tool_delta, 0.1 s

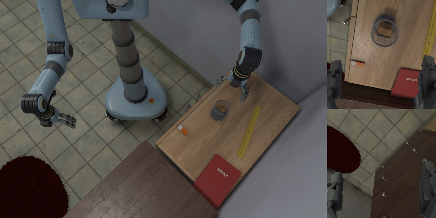R -452 972 330, 0 100 1, 100 0 0, 104. L 297 892 454, -5 100 -7, 85 1 -52, 104. Camera 1139, 1 92 38, 100 -1 0

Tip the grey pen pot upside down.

R500500522 L503500521500500500500
